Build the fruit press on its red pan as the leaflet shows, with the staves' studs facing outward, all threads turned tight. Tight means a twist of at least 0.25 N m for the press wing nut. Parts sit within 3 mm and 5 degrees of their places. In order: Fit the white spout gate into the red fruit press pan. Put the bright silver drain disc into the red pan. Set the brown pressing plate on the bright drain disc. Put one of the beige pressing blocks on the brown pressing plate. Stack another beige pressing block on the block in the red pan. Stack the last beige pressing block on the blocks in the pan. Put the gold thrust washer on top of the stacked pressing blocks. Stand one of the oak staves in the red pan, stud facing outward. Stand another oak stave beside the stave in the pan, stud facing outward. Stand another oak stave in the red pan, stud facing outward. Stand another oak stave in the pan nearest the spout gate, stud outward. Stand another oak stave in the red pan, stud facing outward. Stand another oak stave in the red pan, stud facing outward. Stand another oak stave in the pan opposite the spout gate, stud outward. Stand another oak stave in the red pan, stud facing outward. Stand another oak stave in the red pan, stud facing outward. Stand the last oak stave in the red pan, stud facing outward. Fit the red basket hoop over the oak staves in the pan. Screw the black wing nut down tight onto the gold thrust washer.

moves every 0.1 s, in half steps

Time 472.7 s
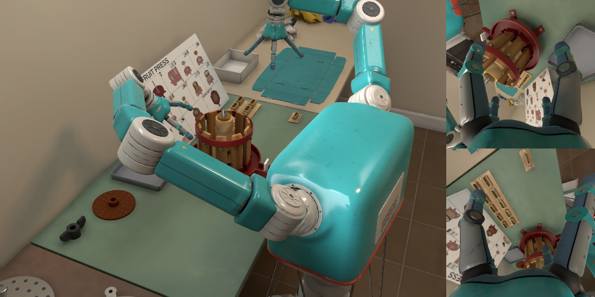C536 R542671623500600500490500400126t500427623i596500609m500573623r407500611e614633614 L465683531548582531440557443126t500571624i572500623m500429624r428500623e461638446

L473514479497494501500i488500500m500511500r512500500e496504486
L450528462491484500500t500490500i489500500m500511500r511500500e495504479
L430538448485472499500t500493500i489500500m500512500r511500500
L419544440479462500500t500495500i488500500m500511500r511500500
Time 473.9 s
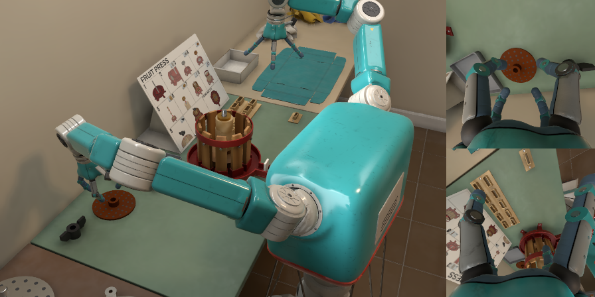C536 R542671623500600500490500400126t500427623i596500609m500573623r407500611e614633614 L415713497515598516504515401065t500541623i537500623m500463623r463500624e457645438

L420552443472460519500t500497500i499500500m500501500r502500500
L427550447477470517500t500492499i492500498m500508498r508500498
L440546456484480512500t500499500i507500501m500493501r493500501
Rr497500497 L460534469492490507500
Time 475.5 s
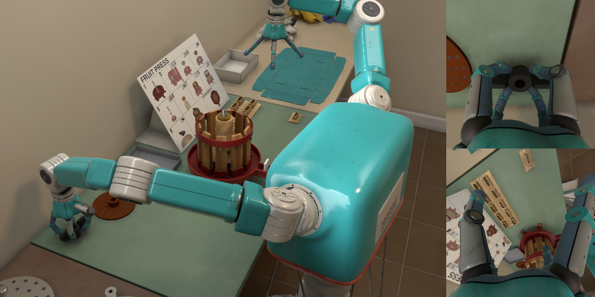C536 R542671623500600500490500400126t500427623i596500609m500573623r407500611e614633614 L395738483500600500529500404042t500527623i528500623m500472623r473500623e453661446

Lt500496500i496500500m500504500r505500500
Lt500496500i496500500m500504500r505500500
Lt500496500i496500500m500504500r505500500
Lt500496500i496500500m500504500r505500500
Lt500501500i501500500m500504500r500500499
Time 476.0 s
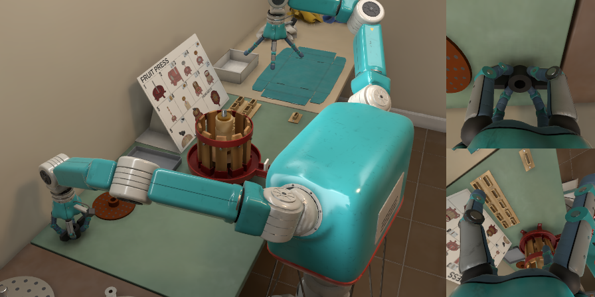C536 R542671623500600500490500400126t500427623i596500609m500573623r407500611e614633614 L395738483500600500529500404034t500523623i525500623m500477623r478500624e453662446

Lt500494497i490500496m500509496r510500495
L503494499t500479489i471500484m500528484r529500483
L503478499t500468479i458500468m500540468r541500467
L503454499t500467476i455500461m500542463r542500462
L512436507500504500500m500541465r541500464
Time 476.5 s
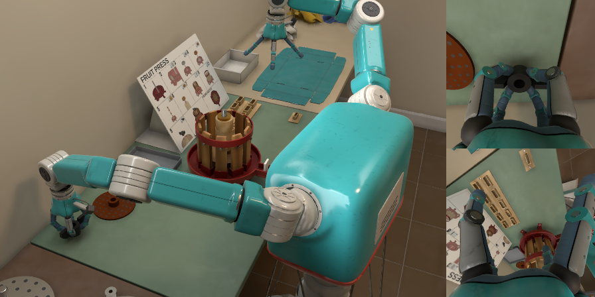C536 R542671623500600500490500400126t500427623i596500609m500573623r407500611e614633614 L395734483500600501529501404027t500521622i524500622m500480621r482500621e454659445

L529424518500508500500m500540466r540500465
L555422537500514500500m500539467r539500466
L581428553500520500500
L592434561500524500500
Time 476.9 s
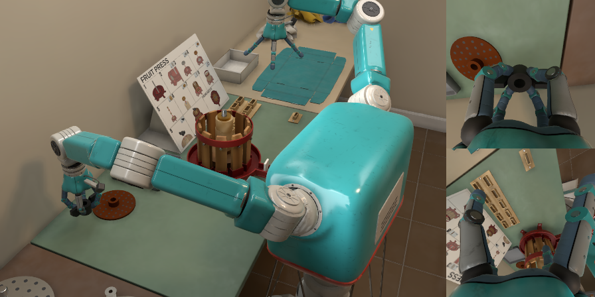C536 R542671623500600500490500400126t500427623i596500609m500573623r407500611e614633614 L404721489500600500520500402027t500521622i524500622m500481621r482500621e457646443

L595438563500526500500
L595442563500528500500
L596442566500528500500
L596444566500528500500
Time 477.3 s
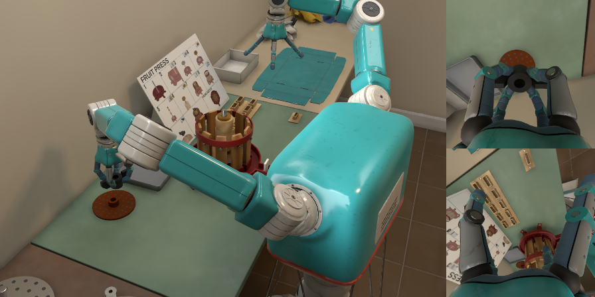C536 R542671623500600500490500400126t500427623i596500609m500573623r407500611e614633614 L427707505499600500498500400027t500521622i524500622m500481621r482500621e463634444

L596444566500528500500
L597446564500528500500i455501461m501539468r539501467
L597446564501528498500i455501461m501539468r539501467
L598446567499528497500i455501461m502539468r539501467
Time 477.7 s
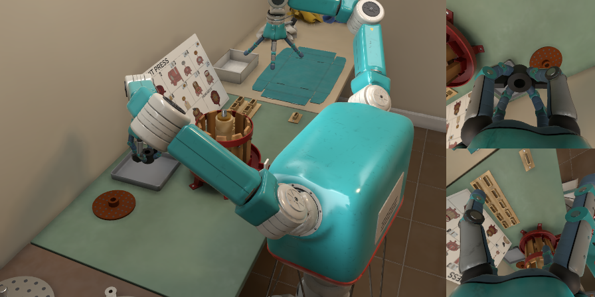C536 R542671623500600500490500400126t500427623i596500609m500573623r407500611e614633614 L449695519499600501476500403027t500521622i524500622m500481621r482500621e470626451

L598446567500528500500i455501461m502539468r539501467
L596448566500528500500i455501461m502539468r539501467
L597448564500528500500i455501461m502539468r539501467
L599448565500528500500i455501461m502539468r539502467
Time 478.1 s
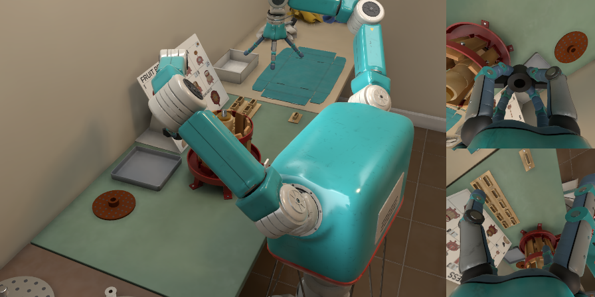C536 R542671623500600500490500400126t500427623i596500609m500573623r407500611e614633614 L468686531499600500458500409027t500521622i524500622m500481621r482500621e478622462

L598448567500526500500i455501461m502539468r539502467
L596450566500524500500i455502460m502539467r539502467
L595454563501522498500i455502460m502539468r539502467
L584464555500516500500i455502460m502538468r539502468
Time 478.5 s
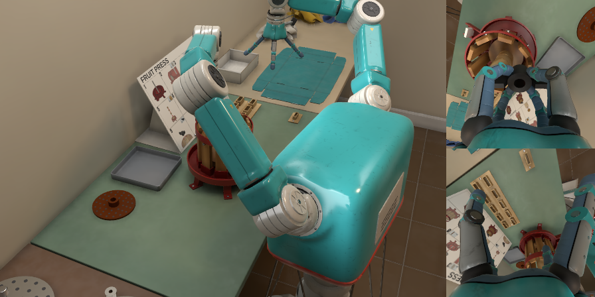C536 R542671623500600500490500400126t500427623i596500609m500573623r406500611e614633614 L492674548500600500440500420027t500521622i524500622m500481621r482500621e490620475

L566476542500508500500i455502460m503538468r539502468
L537498525i455502460m503538468r539502468
L514516508i455502459m503538468r539502468
L501514498i455502459m503538468r539502468
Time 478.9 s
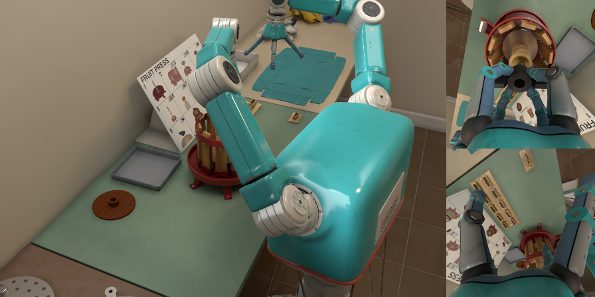C536 R543671623500600500490500400126t500427623i596500609m500573623r406500611e614633614 L501674554500600500437500422027t500521622i524500622m500481621r482500621e496621482

L499502497i455502459m503538468r539502468
Lt501467475i455502459m503538468r539502468
Li454502459m503538469r539502469
Rr497500497 Li454502459m503538469r538502469
L501502503496500498500i454502459m503538469r538502469
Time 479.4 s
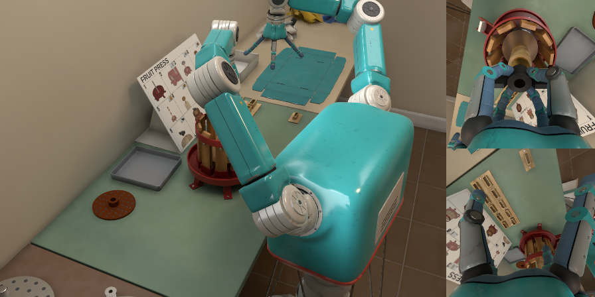C536 R542671623500600500490500400126t500427623i596500609m500573623r406500611e614633614 L501675554500600500437500422027t500521622i524500622m500481621r482500621e495621481

L500506504494500499500i455502459m503538469r538502469
L501510503494500499500t501467475i455502459m503538469r538502469
L501512498t501467475i454502458m503538469r538503469
L501510498t501467475i454502458m503538469r538503469
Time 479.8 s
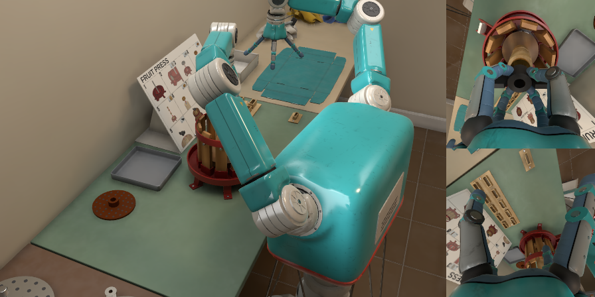C536 R542672623500600500490500400126t500427623i596500609m500573623r406500611e614633614 L501677554501600496437498422027t500521622i524500622m500481621r482500621e496624484

L501506498502502501500t501467475i455502459m503538469r538503469
L503502499502516501500t501467475i455502459m503538469r538503469
L503498499500534500500i455502460m504538470r538503470
L503498499500554500500t501467475i455502459m504538470r538503470
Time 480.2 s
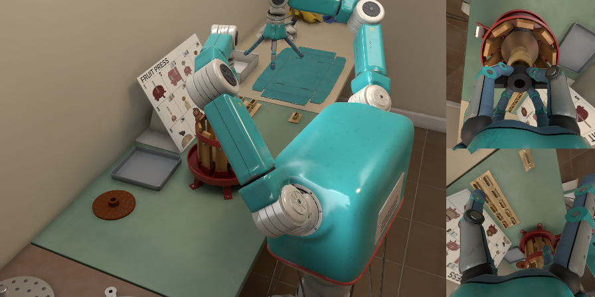C536 R543671623500600500490500400126t500427623i596500609m500573623r406500611e614633614 L501679554500600497428498431027t500521622i524500622m500481621r482500621e495624484

L504498500500574500500t501467475i455502459m504538470r538503470
L505498498499590502500t501467475i455502460m504537470r538503470
L504498497499600502500t501467475i455502459m504537470r538503470
L504498497500606500500t501467475i455502458m504537470r538503470
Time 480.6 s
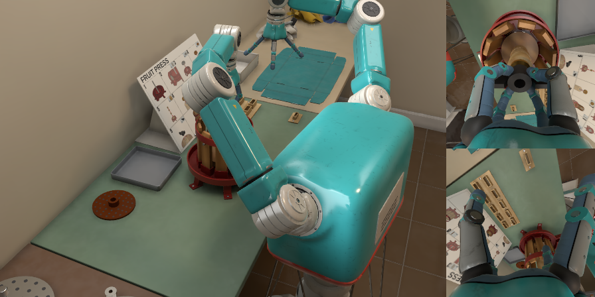C536 R543672623500600500490500400126t500427623i596500609m500573623r406500611e614633614 L501679554497600497401497489027t500521622i524500622m500481621r482500621e492627484

L504498497500606500500t501467475i455502459m504537470r538503470
L502498496500606500500t501467475i455502460m504537471r537503471e484510496
L502498496500606500500t501467475i455503460m504537471r537503471
L502498496500606500500t501467475i455503460m504537471r537503471
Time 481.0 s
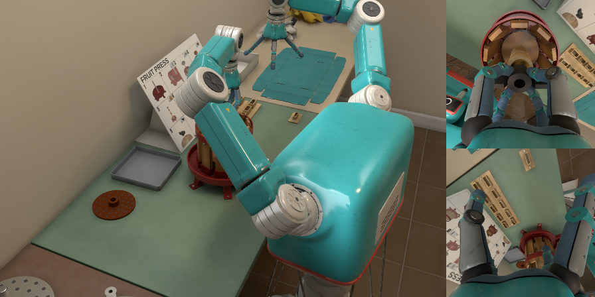C536 R543671623500600500490500400126t500427623i596500609m500573623r406500611e614633614 L502679554496600500417497556027t500521622i524500622m500481621r482500621e488630484

L500498496500606500500t501467475i455503459m504537471r537503471
L499498497500606500500t501467475i455503459m504537471r537503471
L499496497499606502500t501467475i455503459m504537471r537503471
L499496497502606501500t501467475i455503460m504537471r537503472
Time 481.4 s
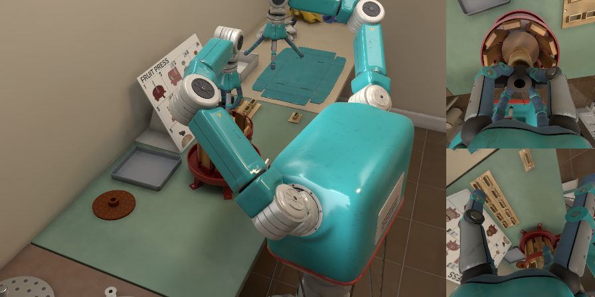C536 R543671623500600500490500400126t500427623i596500609m500573623r406500611e614633614 L502679553497600502493497600027t500521622i524500622m500481621r482500621e484634483

L498496499502606501500t501467475i455503460m504537471r537504472
L498496499500606500500t501467475i455503460m504537471r537504472
L498496499500606500500t501467475i455503459m505537471r537504472
L497494501500606500500t501467475i455503459m505537471r537504472e491514500
